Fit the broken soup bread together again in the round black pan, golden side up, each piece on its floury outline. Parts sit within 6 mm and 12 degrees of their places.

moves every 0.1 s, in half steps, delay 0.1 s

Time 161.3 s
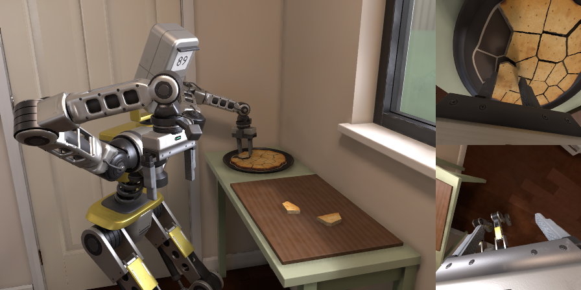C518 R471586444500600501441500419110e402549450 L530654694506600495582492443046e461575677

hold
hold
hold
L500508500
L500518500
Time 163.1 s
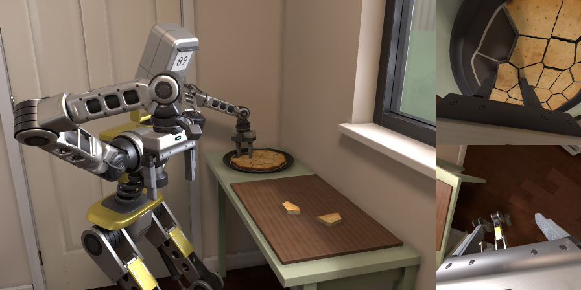C518 R471586444500600501441500419110e402550450 L529658695507600496583492445051e461578678

L506472464500508500500
L516478431502516501531
L522480400504522501500e511486498
L528482378502526501500e519490500
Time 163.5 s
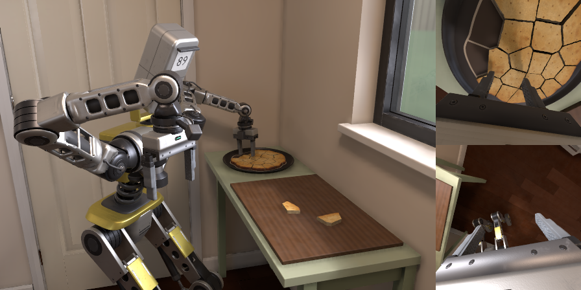C518 R471586444500600500441500419110e402550450 L532653685507600496579493439074e460575677

L530484366502528501500e533496503
L531490364502528501500e549500505
L530494366502528501500e564508505
L528498366501530503500e579518504
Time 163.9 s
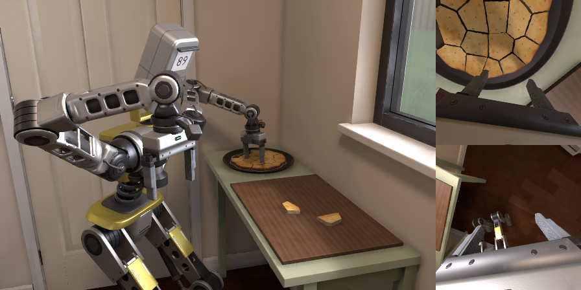C518 R471586444500600500441500419110e402549450 L538650657505600497564495424082e467573677

L530500366501530503500e595530501
L530502366502530501500e606540495
L530500366502528501500e618552484
L529500364502528501500e624566472
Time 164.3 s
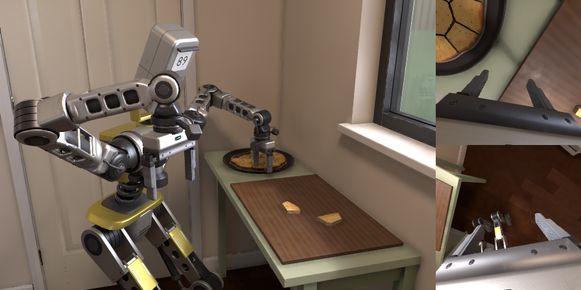C518 R471586445500600500441500419110e402549450 L544650629504600498546497411082e487579677

L531500364502528501500
L530502366501530503500
L530500366499530502500
L531502364499530502500
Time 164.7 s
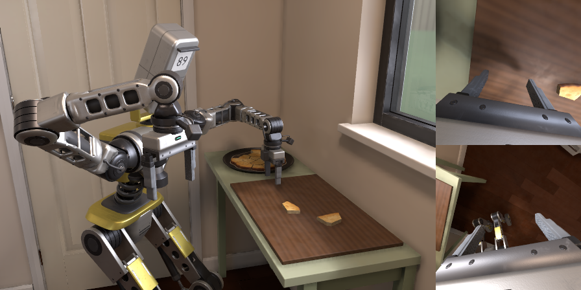C518 R471586444500600500441500419110e402550450 L550650600502600499526499404082e514594667

L531506364502530501500
L528512366502528501500e583540379
L524512383500524500500e559526391
L520510405500520500500e540518410
